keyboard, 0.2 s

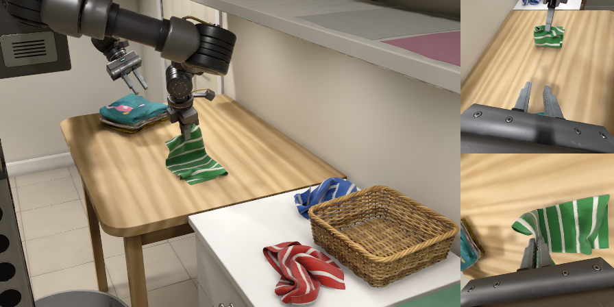R -147 593 1489, 1 92 38, 49 33 -81, 5. L -313 513 1712, 56 72 -41, -80 33 -51, 25. Camera 691, -1 40 91, 100 2 0

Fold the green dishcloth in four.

R> d10 f2 s18 i4 j1
